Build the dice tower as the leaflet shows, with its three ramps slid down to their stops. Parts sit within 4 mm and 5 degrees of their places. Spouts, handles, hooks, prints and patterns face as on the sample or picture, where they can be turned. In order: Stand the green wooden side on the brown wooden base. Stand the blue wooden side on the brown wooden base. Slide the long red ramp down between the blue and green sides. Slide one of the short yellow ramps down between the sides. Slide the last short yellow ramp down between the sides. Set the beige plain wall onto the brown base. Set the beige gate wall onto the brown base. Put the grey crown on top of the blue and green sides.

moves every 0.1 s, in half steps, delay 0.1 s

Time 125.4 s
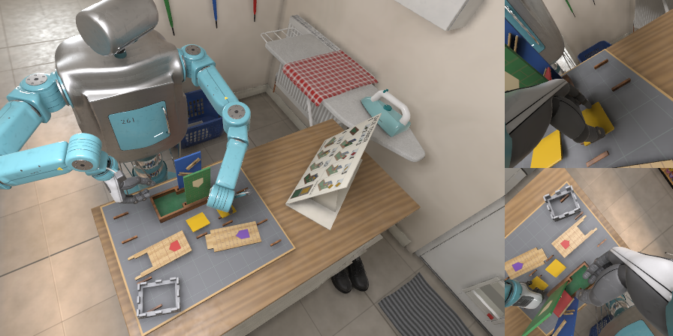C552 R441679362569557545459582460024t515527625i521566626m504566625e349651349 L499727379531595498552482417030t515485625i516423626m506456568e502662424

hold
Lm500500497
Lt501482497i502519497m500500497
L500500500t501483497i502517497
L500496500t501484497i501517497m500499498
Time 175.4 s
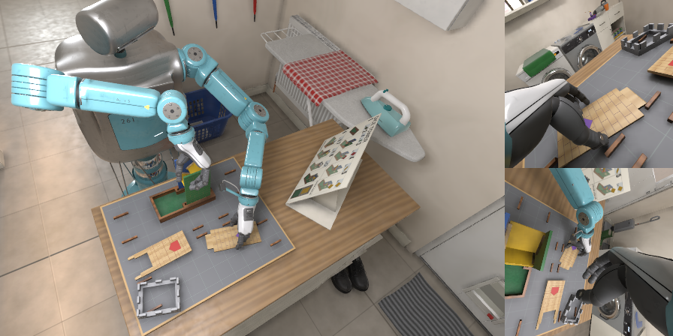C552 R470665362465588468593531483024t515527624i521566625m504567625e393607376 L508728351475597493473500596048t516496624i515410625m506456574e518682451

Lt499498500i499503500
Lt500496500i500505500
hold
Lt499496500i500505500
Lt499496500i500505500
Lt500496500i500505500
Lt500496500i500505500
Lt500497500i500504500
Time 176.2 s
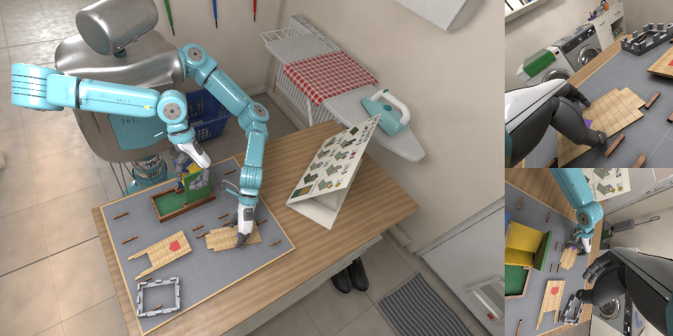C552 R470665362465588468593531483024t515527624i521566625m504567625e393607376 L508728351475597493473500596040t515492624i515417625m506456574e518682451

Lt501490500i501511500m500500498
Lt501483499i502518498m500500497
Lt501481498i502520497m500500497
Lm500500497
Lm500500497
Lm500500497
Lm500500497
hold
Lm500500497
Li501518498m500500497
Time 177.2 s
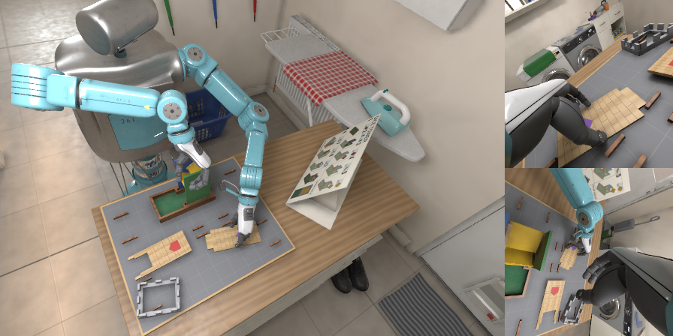C552 R470665362465588468593531483024t515527624i521566625m504567625e393607376 L508728351476597493473500596040t516492624i516418626m506456567e519682451

L500500500t500483499i501517498
L500498500t500484499i501516498m500499498
L500494500m500499498
L500488500i501515498
L500480500t501485499
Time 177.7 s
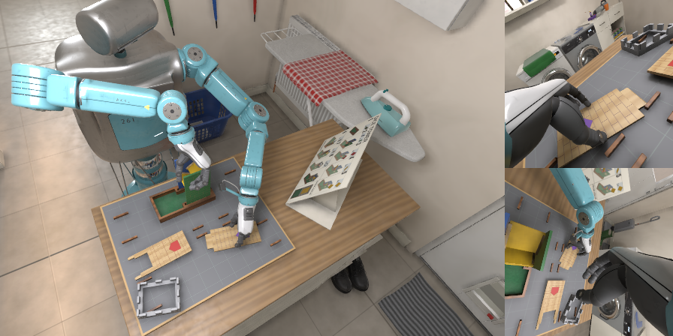C552 R470666362465588468593531483024t515527624i521566625m504567625e393607376 L508727351476597493473500596041t515492625i516418626m506455563e519682451

L500476500
L500476500
L500474500
L492468502499502498500
L482460504498504492500t500486499i500514499e511478499
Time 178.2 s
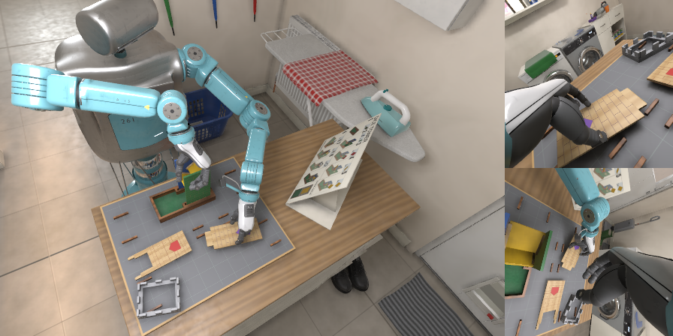C552 R470665362465588468593531483024t515527624i521566625m504567625e393607376 L508721351476597493473500596041t516492625i516418625m506455563e520680451

L469442505498508486500
R498498496 L458428509497510479500
R497486484502502495500 L450416512497512475500
R495474469505504487500 L447412514497512475500
R490458450508506479500 L443410511497512475500
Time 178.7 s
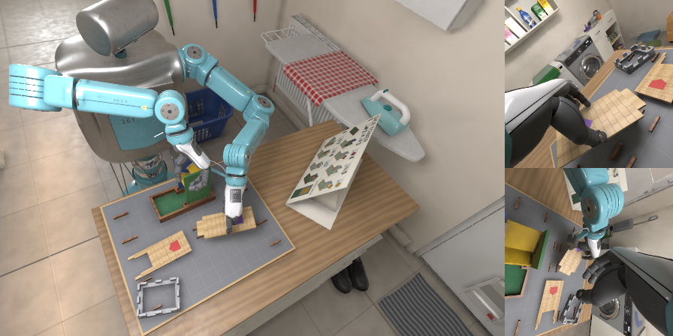C552 R469664360467589469594529482024t515527624i521566625m504567625e392607376 L499703354492599492482507598041t515492625i515418626m506455563e522673450

R486446433510506473500 L443410511497514475500
R484436424510508469500e442500470 L444410513496514473500
R485434421509508467500e445502473 L446412512496512473500e487440468
R485432421509508467500e451510472 L446416512497512475500
R485434421511508466500e459516473 L446424512497512475500
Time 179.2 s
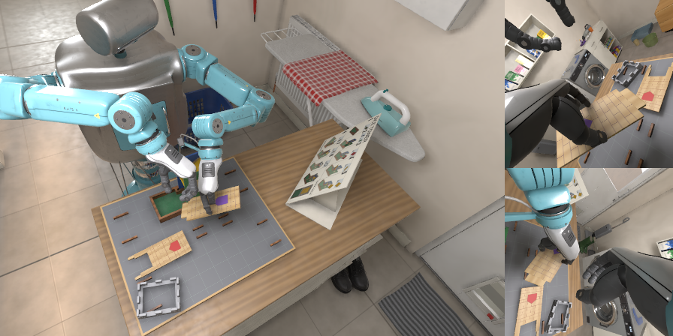C552 R467648342490597479597505477024t515527624i521566625m504567625e378607368 L485679357515598487496513599041t515492625i515418626m506455563e520660442

R485436421511508466500e467516478 L449452509494508472500
R486442427509508472500 L449484504491504471500
R491464453505506482500 L452520501488498470500
R499492485 L454546497486496469500
R510526522496500511500 L456560496485496467500
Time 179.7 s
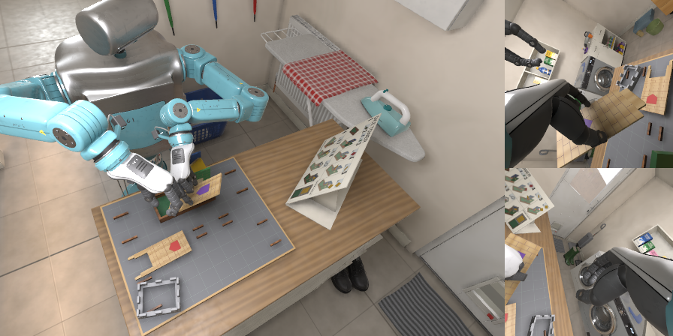C552 R464635326512598486594485471024t515527624i521566625m504567625e371611363 L472674358540589479504521598041t515492625i515418626m506455563e514652434

R517552550493498523500 L455562494485494467500
R521568568492498530500 L455564494483494468500
R519574573491498533500 L456564496484494470500
R520574575489496534500e552484531 L458560495485496472500e444524465
R520576575489496534500e561488536 L463552495485496474500e444520469
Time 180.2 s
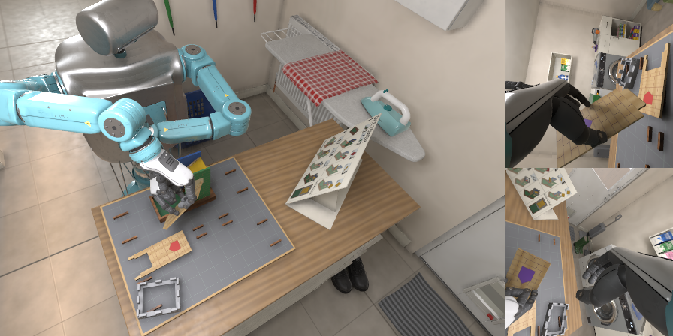C552 R468650340489597480596505473024t515527624i521566625m504567625e377609366 L462690356565570470507534594041t515492625i515418626m506455563e501659424

R521576574492498535500e568500537 L472538498489496481500
R521576572492498535500 L484526499494498487500
R518570567490496531500e571524529 L493512499
R515562561493496528500e562536519
R512546545496498520500e549538510
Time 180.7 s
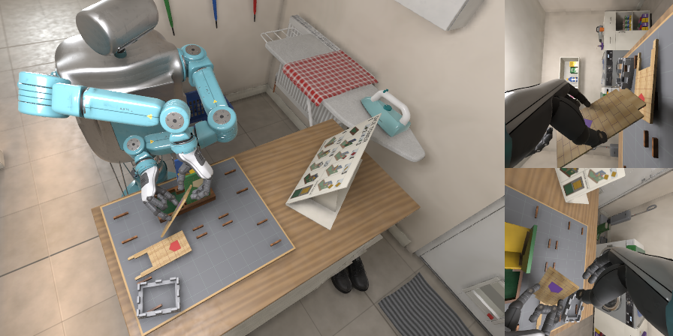C552 R472670359461588471591531474024t515527624i521566625m504567625e395610375 L457697356574559467510539591041t515492625i515418626m506455563e491663418

R509530529497498512500e530532503
R504514514
hold
R500498500500500500500
hold
R500500500
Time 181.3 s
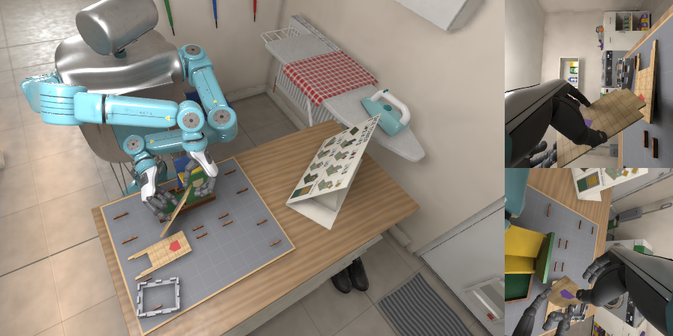C552 R473675364455584469589538474024t515527624i521566625m504567625e402617377 L457697356574559467510539592041t515492625i515418626m506455563e491663418

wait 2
R496504500
R493510499499498498500e491508485
R489516496499496498500e485520474
R486520493e484526470
R485522492e485524474
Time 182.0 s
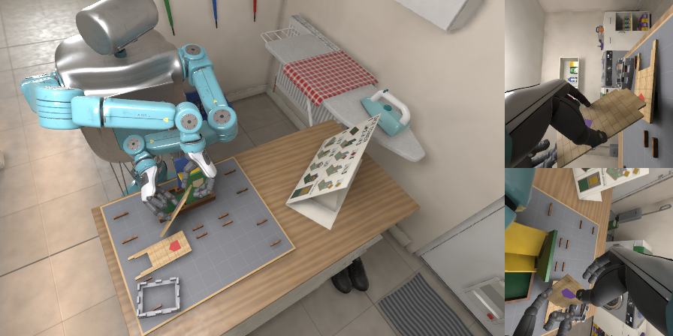C552 R472677364456584468589537475024t515527624i521566625m504567625e400618374 L457697356574559467510539591041t515492625i515418626m506455563e491663418

R489520492
R493516494
R496510497
hold
hold
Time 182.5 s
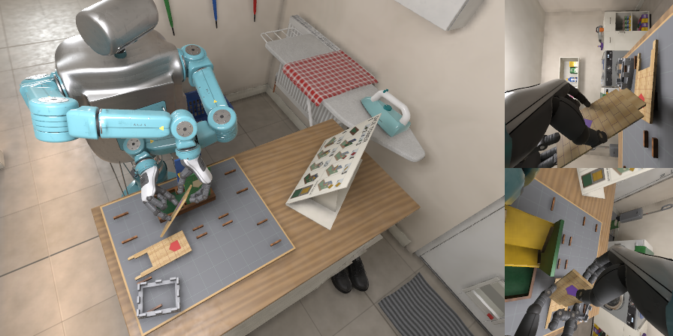C552 R469681362456584468589538475024t515527624i521566625m504567625e398622370 L457697356574559467510539592041t515492625i515418626m506455563e491663418

hold
Rt500506500i500495500m500495500
hold
Ri500495500m500495500
Rt500505500i500495500m500495500
Rt500504500i500495500m500495500
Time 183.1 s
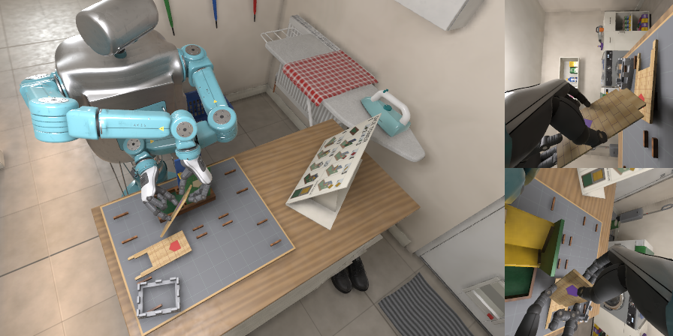C552 R469681362456584468589538475014t515533624i521561625m504562625e398622370 L457697356574559467510539592041t515492625i515418626m506455563e491663418

Rt500504500i500495500m500495500
Rt500505500i500494500m500495500
Rt500505500i500494500m500495500
Rt499500500i500498500m500495500
Rt500506498i500495498m500498499
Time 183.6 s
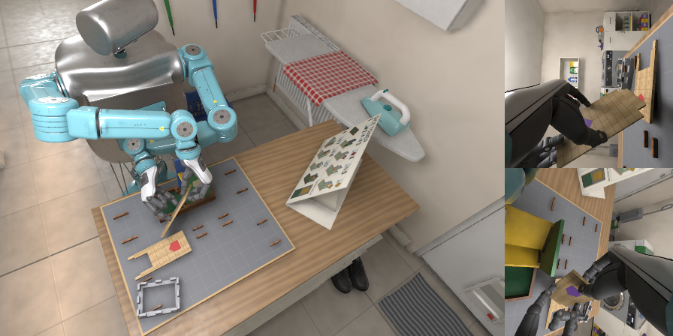C552 R469681362456584468589538475003t515537625i521555626m504555626e398622370 L457697356574559467510539592041t516492625i515418626m506455563e491663418

Rt502518493i499489495m500496497
Rt503528487i498484492m501493495
Rt503530486i498482491m501492495
Rm501491496
Rt504527488
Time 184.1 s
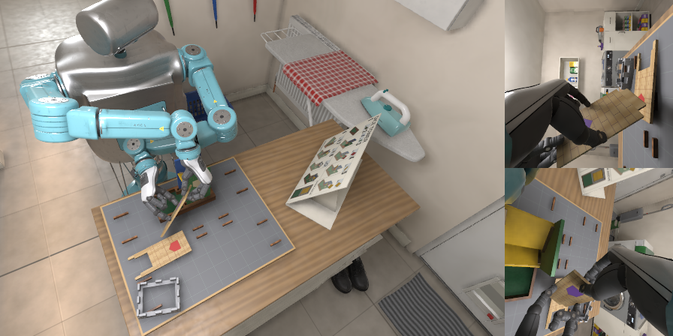C552 R469681362456584468589538475000t515539624i520554625m505554625e398622370 L457697356574559467510539592041t515492625i515418626m506455563e491663418

hold
Rt503528487
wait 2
Lt500487500i501512499m500500501
Lt500495500i501503500m500501505
Lt500504500i501493500m500501509
Lt499507500i500490500m500499508
Lt499508500i500489500m500500506
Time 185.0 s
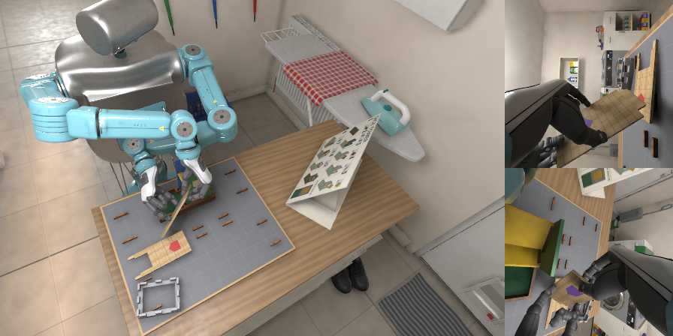C552 R469681362456584468589537475000t516539624i522553625m505554625e398622370 L457697356574559467510539592042t515493625i515415626m506456569e491663418

Lt500507499i500494499m500501504
Lt500505499
hold
hold
L498500501t500499500
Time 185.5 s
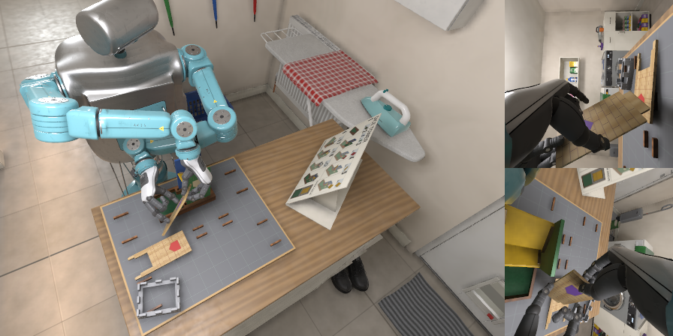C552 R469681362456584468589537475000t516539624i523553625m505554625e398622370 L457697356574559467510539592055t515502624i515407625m506457574e491663418

L492498502t500498500i500501500
R500500500499498498500 L485494505
R502498495501496497500 L477486508500502500500
R507496486503494496500 L472476515503504501500
R517494474507490497500 L473462523510508502500e499490498
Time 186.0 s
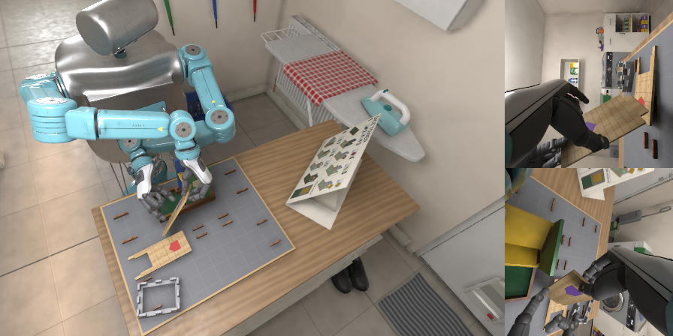C552 R470681361458585467590536477000t516539624i523553625m505554625e398622369 L453694357573559466511539592053t515500624i515407625m506457574e489663417

R528492465512484492500 L478446533516516506500e513480505
R533488458514482491500 L486434540521520508500e529466511
R533488453513480490500t504528487m500490495 L490428544523524507500e535454514
R535488453513478490500 L505432548526524508500e549440524
R535488453515478489500 L528442551526524508500e569428543
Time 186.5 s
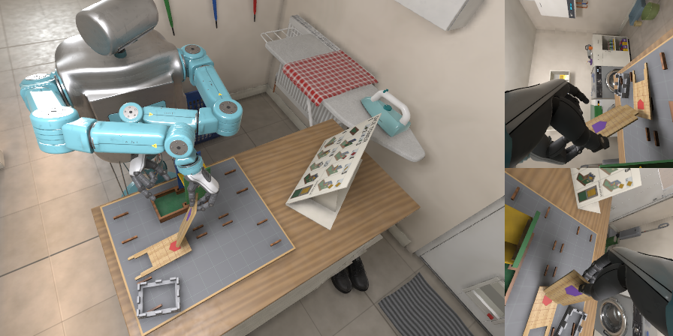C552 R478679351469591471595531495000t516539624i523553625m505554625e398628367 L448679367564569465525524594053t515500624i515408625m506457574e494655419

R536490468515476489500 L554454554527526510500e589426571
R532492489515474489500 L573464556528526509500e600456590
R529494520516474488500 L584470558528526509500e600486605
R526498545518472487500 L589474558528524509500
R524500560517470485500 L591474557527524510500
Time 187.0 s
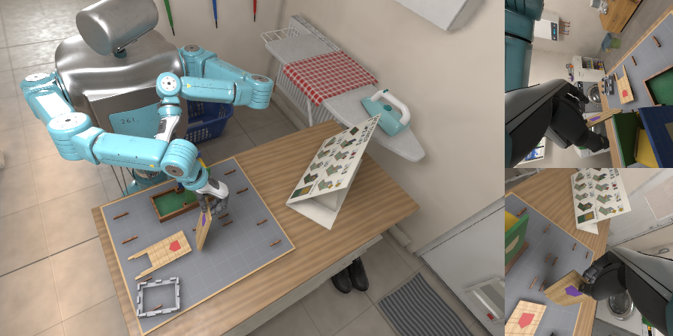C552 R487677349485597481596519521000t516539624i523553625m505554625e404635369 L464669382550581470546504588053t515500624i515408625m506457574e517642438

R524500566517470485500 L588476556527526510500
R525500568520472486500 L590482555528526509500
R524500570520472486500 L590492555528526509500
R523502569520470486500 L589506553528524509500
R523502569520470486500e519516513 L588520551528524507500
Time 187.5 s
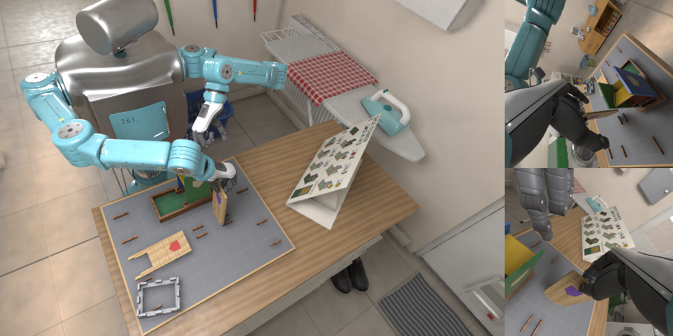C552 R494677367501600495588501548000t516539624i523553625m505554625e405641368 L488665397537591481566489574053t515500624i515408625m506457574e532645467

R517500569516474488500e512506507 L590530551528526507500
R505498573512482492500e498504496 L591534552526526508500
R490494578e479500483 L590536551526524508500
R470488582498502501500 L590536551528524507500
R456488580495510504500 L587536550527524505500
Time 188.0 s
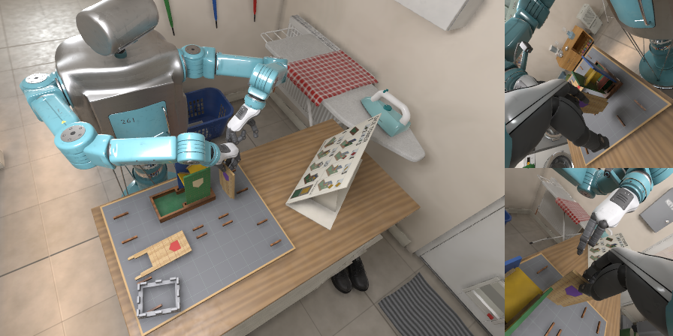C552 R496676387508599507578489562000t516539624i523553625m505554625e406643368 L511673412527596496582479553053t515500624i515408625m506457574e534651485

R453492573494512505500 L581534546525524506500
R457498553495510504500 L566526537520520504500
R465504530497506504500t505528487m500490494 L545518525514514502500
R474506510 L526510512
R484506499 L511506504504502500500
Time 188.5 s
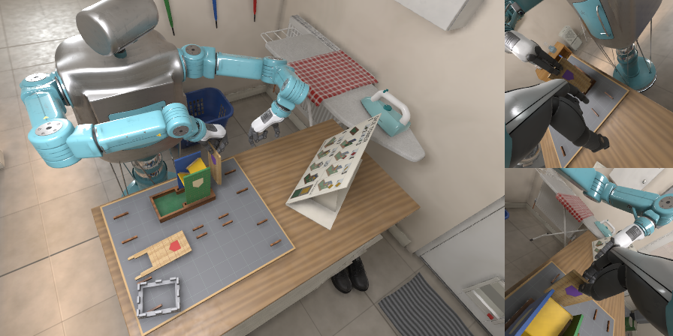C552 R485676401505600501583495555000t516538624i523553625m505554625e397636363 L528680422522597508591477534053t515500624i515408625m506457574e534653487

R492504497
L499500498
hold
R499500498
hold
hold
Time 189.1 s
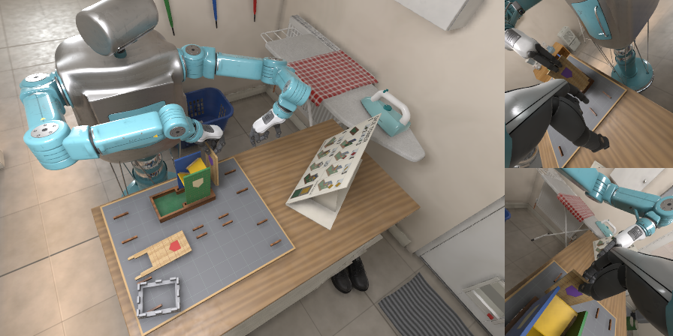C552 R483676401505600501583495555000t516538624i523553625m505554625e395636362 L529680422522597510591476533053t515500624i515408625m506457574e534654487

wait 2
R499502498499502503500
R496504497497504504500
R495508494497504504500
R491510491498506505500
R489510490498506505500
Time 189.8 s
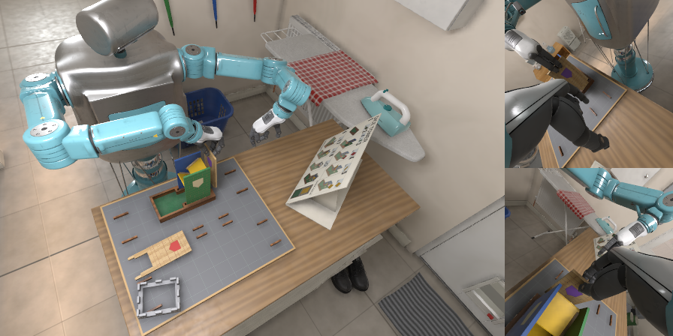C552 R482678400503600500585498553000t516538624i523553625m505554625e395635362 L529680422522597509591476533053t515500624i515408625m506457574e534654487

R489508492499504503500
R493506494
R496504495
R497502499498500501500
hold
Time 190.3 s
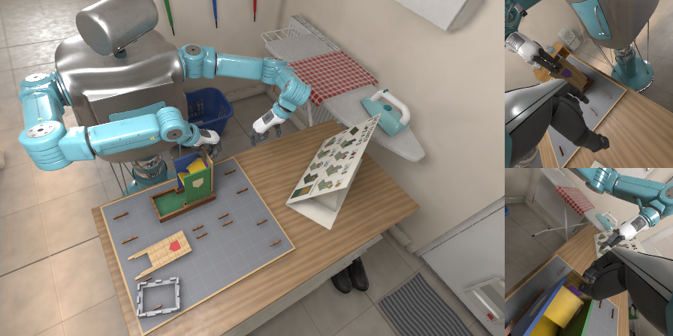C552 R480680398501600499586500551000t516538624i523553625m505554625e393635360 L529680422522597509591476533053t515500624i515408625m506457574e534654487

hold
R500498500
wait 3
R500502500
hold
R499506498502500499500
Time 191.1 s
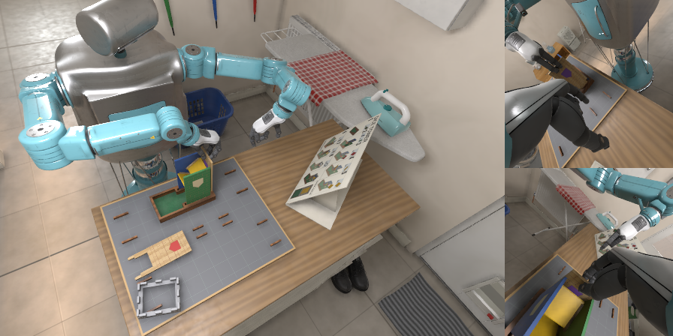C552 R480680398500600499586500551000t516538624i523553625m505554625e393635361 L529680422522597509591476533053t515500624i515408625m506457574e534654487

R499508498
R499510498
R499510498
R500508500
R500508500
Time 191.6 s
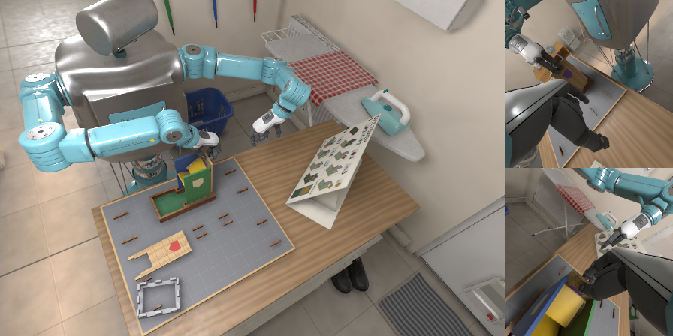C552 R480681398501600499586499551000t516538624i523553625m505554625e392637360 L529680422522597509591476533053t515500624i515408625m506457574e534654487

hold
hold
hold
L500500500
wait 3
R500508500
R500510500
R498516501
R497522499
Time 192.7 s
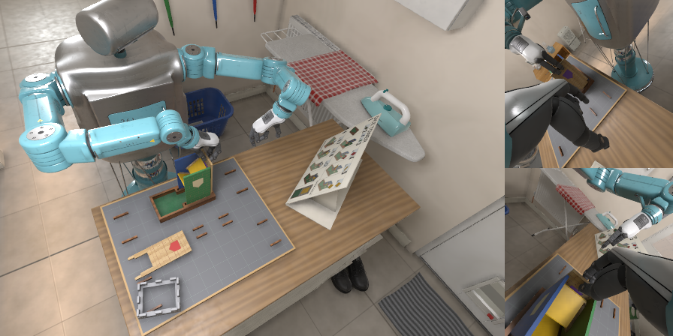C552 R480682398501600499586499551000t516539624i523553625m505554625e393637360 L529680422522597509591476533053t515500624i515408625m506457574e534654487

R499528498
R499532498
R499532498500500500500
R499528498
R499522498
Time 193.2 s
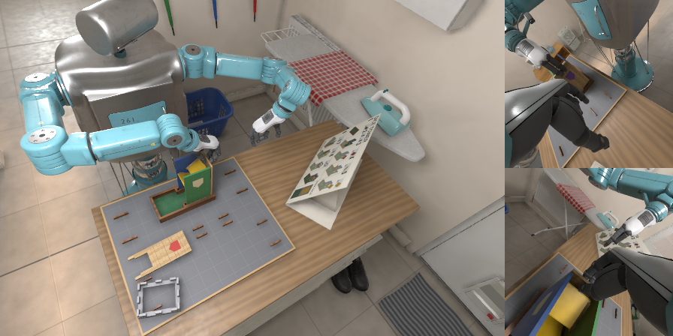C552 R480686398502600499586499551000t516539624i523553625m505554625e392639359 L529680422522597509591476533053t515500624i515408625m506457574e534654487

hold
R497514499t502528487m500492496
R497510499e500498500
R499506498e501494502 Le500494504
R500504500
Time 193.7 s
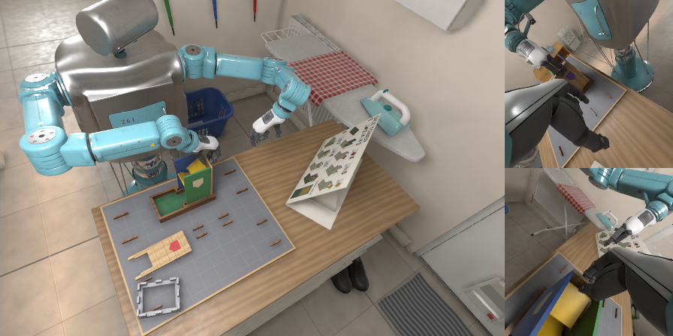C552 R480686398502600500586499551000t516539624i523553625m505554625e392639359 L529680422522597509591476533053t515500624i515408625m506457574e534654487

R500504500
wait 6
Li500499501m500500501
Lt500502501i501496501m500499512
Lt500507500i504491500m499489532
Lt500510500i505490499m498460547
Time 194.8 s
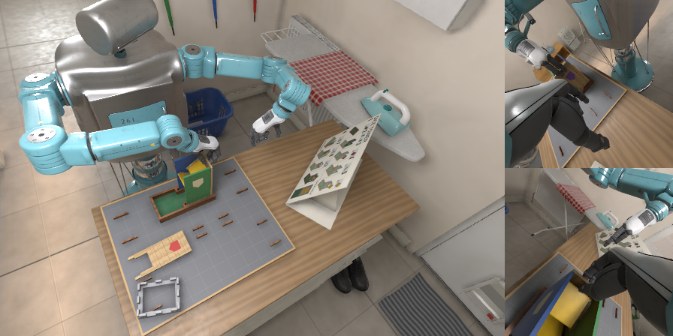C552 R480686398502600500586499551000t516539624i523553625m504554625e392638359 L529680422522597509591476533056t515501624i516404626m506457581e534653487

Lt500510499i505492499m498440538
Li503495499m499447519
Lm500474502
Lm500490499
hold
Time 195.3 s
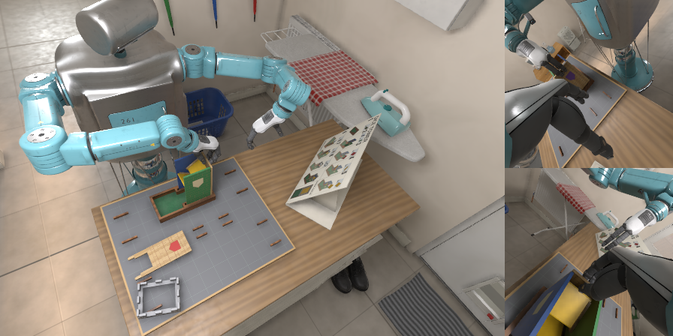C552 R480686398502600500586499551000t516539624i523553625m504554625e392638359 L529680422522597509591476533096t515512623i521394624m504397625e534653487

hold
hold
Lm500499500
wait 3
Rt502515495i498491496m500495498 Lt500489501i500505501m500506500
Rt500499500i500499500m500499500 Lt500484501i500511501m500512500
Ri500501500m500501500 Lt500484501i500512501m500512500
Rt500499500i501502500m500502500 Lt500487500i500512500m500512500
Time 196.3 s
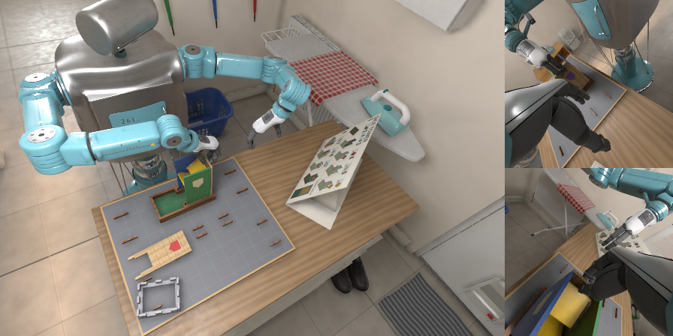C552 R480686398502600500586499551003t516537625i522554625m504554625e392638359 L529680422522597509591476533083t515500624i521402626m504402625e534653487

Rt500499500i500502500m500503500 Lt500487500i500512500m500512500
Rt500498500i500503500m500503500 Lt500486500i500511500m500512500
Rt500492500i500510500m500508500 Lt500486500i500512500m500512500
Rt500487500i499514500m500513500 Lt500489500i500512500m500512500
Rt500483500i499518500m500516500 Lt500491500i500512500m500512500
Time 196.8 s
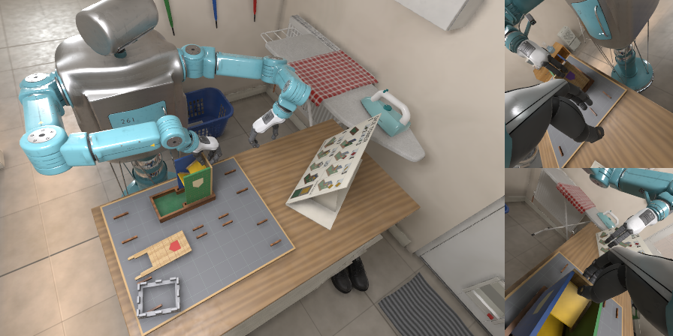C552 R480686398501600500586499551014t516532625i523561625m504561625e392638359 L529680422522597509591476533046t515481624i521420626m504420625e534653487

Rt499482500i499518500m500517500 Lt500493500i500511500m500512500
Rt499482500i499518500m500519500 Lt501498500i500503500m500501500
Rt500481500i499518500m500518501 Lt500501500i500502500m500501500
Rt500481500i500517500m500520500 Lt501500500i500502500m500501500
Rt500483499i500514500m500517500 Lt500493498i500507498m500505499
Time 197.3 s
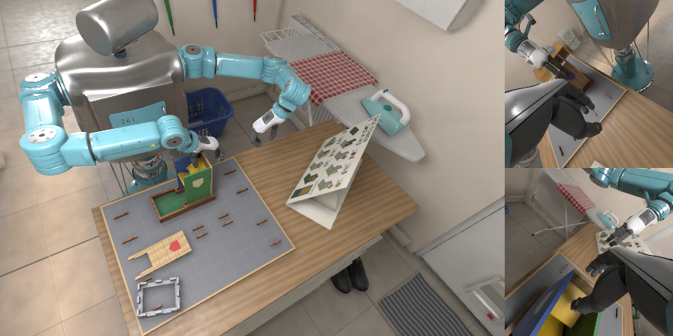C552 R480686398501600500586499551069t515505625i521589626m504588626e392638359 L529680422522597509591476533030t515475624i521431626m504429625e534653487

Ri500508500 Lt500499500i500503500m500502500
Ri500505500 Lt500498500i500502500
Ri500503500 Lt500494499i500504499m500502499
Lt500501500i500501500m500501500
R500498500 Li500498500m500501500
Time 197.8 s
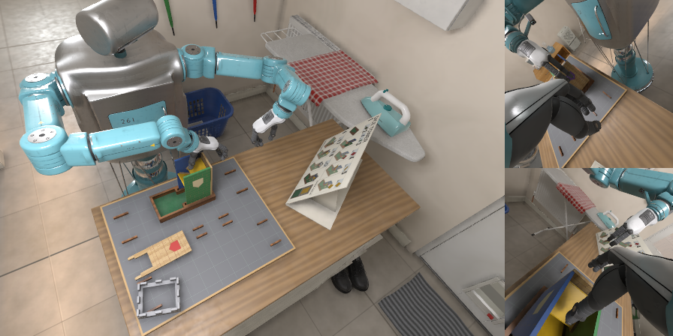C552 R480686398501600500586499551096t515491624i521602625m504602625e392638359 L529680422522597509591476533019t515469623i521437625m504433625e534653487

Lt500504501
R500490500
R500480500
R500468496500502500500
R499458489502506499500
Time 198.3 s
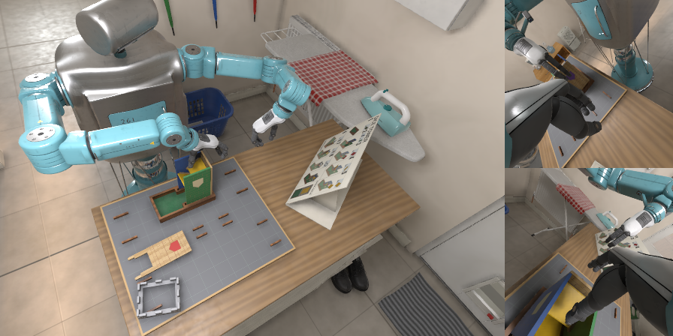C552 R480683398502600500586499551096t515491624i521601626m504602625e392638360 L529680422522597509591476533024t515473624i521434625m504433625e534653487

R497454475502514499500
R495452460504524498500
R494452445504530498500
R493454437505536497500e462466494
R493454433505538496500 L499498498
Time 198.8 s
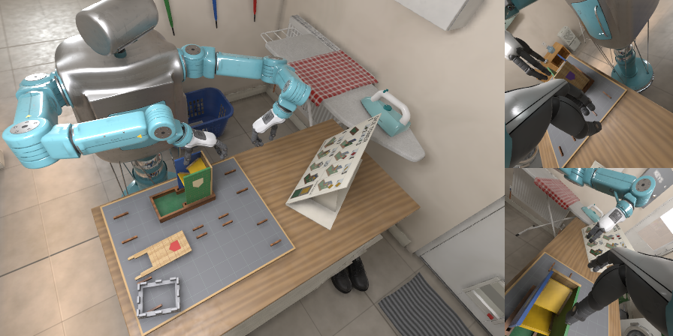C552 R479671388503600502594497533096t515491624i521601626m504602625e387632359 L529680422522597509591476533024t515473624i521434625m504433625e534653487

R493454433505538496500 L496496495498500501500
R493456433504538498500 L487488486494500507500
R493456433504538498500 L477476473491500513500
R490468436503538496500 L463462460487500519500
R485488439503538496500 L451450448484502523500
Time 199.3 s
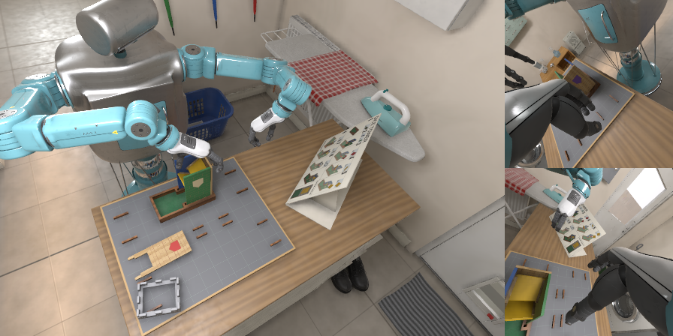C552 R477659370507600504600493498096t515491624i521601626m504602625e379624358 L525676418516599505593484534024t515473624i521434625m504433625e534653485

R481520445504538498500e471490496 L445444440481502526500
R474554450503536501500e470498492 L444442438480500529500
R470578455503536501500e470510488 L444442438479500530500
R466590456503536501500e474518486 L444444438479500530500
R466594456504536503500e481522487 L444448438480500529500
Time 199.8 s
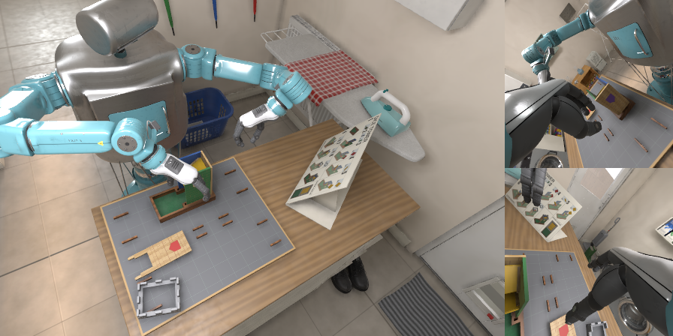C552 R470670356509599504593493464096t515491624i521601626m504602625e371623356 L509661401490599487593514534024t515473624i521434625m504433625e533652474

R466594456504536503500e485526487 L446450437480500529500
R467594458501536502500e490526489 L452466434482500528500
R467594458501536502500 L459490431487498528500
R466594456504536503500 L467518425490496527500e486528460
R466594456504538503500 L476544421492494526500e483536464
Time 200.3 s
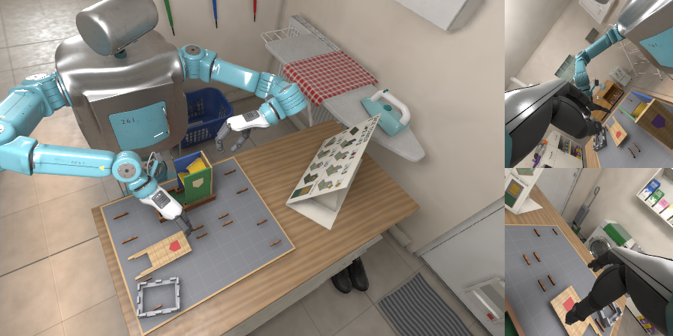C552 R461696345509600504576496436096t515491624i521601626m504602625e367630353 L495653383465590473586542530024t515473624i521434625m504433625e530654462

R467592458501536502500 L481558423496494524500
R471586461501534502500 L484558428498494523500
R476570467501528502500 L488548442498494519500
R483548477501518502500 L492532460497496512500
R490526489500510500500 L494518478499498507500
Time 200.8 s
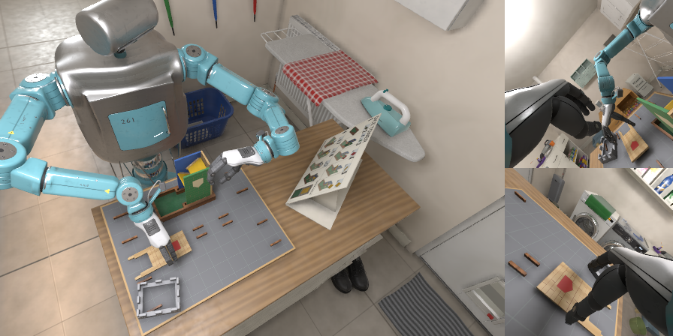C552 R454717334508600503554498416096t515491624i521601626m504602625e368642350 L490666364449580469574559533024t515473624i521434625m504433625e525664451

L497508493499498503500
hold
R500500500
hold
hold
hold
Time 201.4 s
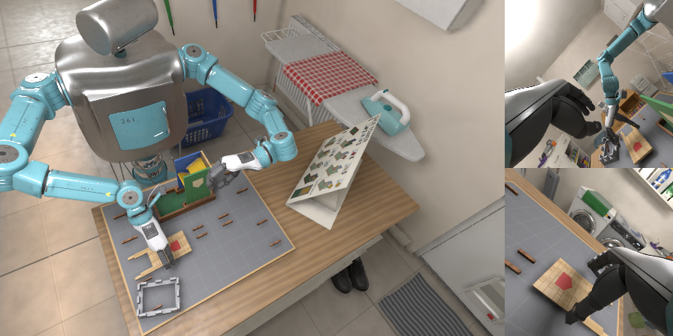C552 R453720333508600503552498415096t515491624i521601626m504602625e368645350 L490667363448579468572561533024t515473624i521434625m504433625e523666449

hold
R501504502
R501508502
R499516503
R500522504501500502500e507506501
R500526504e512508501
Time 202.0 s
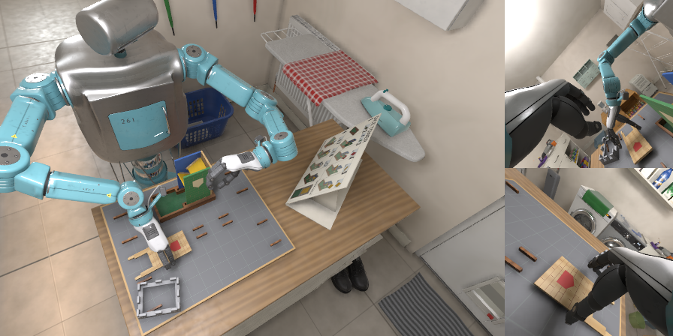C552 R453722334508600503552499415096t515491624i521601626m504602625e368646350 L490667363448579468572561533024t515473624i521434625m504433625e523666449

R502526504
R501522502
R500516500
R500510500
R501506502
